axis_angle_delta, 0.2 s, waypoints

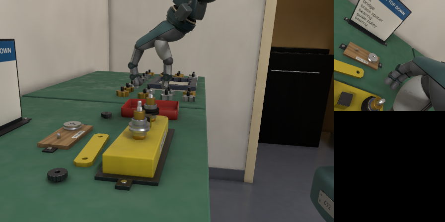R 438 -284 140, 0 0 -100, 78 -63 0, 55, tips 15 12 124, 24 82 125, 7 82 125. Camera 521 344 245, -19 -95 -26, -98 18 4

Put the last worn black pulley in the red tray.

position: -0.3 -0.6 -2.0; rotation: -0.64 -0.18 -0.75 0.7; gripper: 5.5; thumb: 0.0 -0.1 0.0; index: 0.0 0.1 -0.1; middle: 0.0 0.1 0.0
